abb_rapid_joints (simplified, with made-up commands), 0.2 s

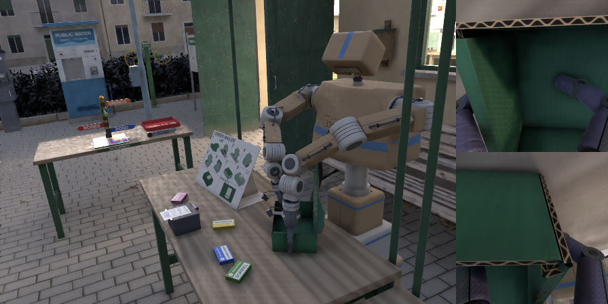R joints 84 -9 -119 58 -59 26 -70, 347 -22 48, -28 15 -95, -61 -79 5, 5, tips 0 -10 125, 0 11 131. L joints 92 -5 -136 58 -49 18 -147, 482 137 51, 8 3 -100, -62 -78 -7, 58, tips 0 36 136, 0 -38 139. Torso joints 505. Base. Camera 1137 1008 800, -42 -85 -33, -88 47 -8
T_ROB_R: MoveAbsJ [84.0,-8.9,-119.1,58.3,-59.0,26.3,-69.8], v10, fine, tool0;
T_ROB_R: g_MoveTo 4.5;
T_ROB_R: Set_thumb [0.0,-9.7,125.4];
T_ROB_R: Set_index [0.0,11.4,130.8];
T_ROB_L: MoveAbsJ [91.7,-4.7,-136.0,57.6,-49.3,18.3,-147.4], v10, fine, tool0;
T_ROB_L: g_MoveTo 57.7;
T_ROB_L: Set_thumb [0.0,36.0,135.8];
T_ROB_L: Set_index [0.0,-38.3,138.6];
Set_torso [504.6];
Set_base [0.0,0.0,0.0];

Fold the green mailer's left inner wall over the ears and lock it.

T_ROB_R: MoveAbsJ [81.7,-10.0,-122.4,48.3,-56.8,38.8,-76.3], v200, fine, tool0;
T_ROB_R: g_MoveTo 0.0;
T_ROB_R: Set_thumb [0.0,-5.4,123.0];
T_ROB_R: Set_index [0.0,1.7,127.4];
T_ROB_L: MoveAbsJ [91.1,-5.2,-136.4,57.4,-49.3,17.5,-147.1], v20, fine, tool0;
T_ROB_L: g_MoveTo 61.0;
T_ROB_L: Set_thumb [0.0,39.1,138.2];
T_ROB_L: Set_index [0.0,-37.6,138.5];
Set_base [0.1,0.1,0.0];
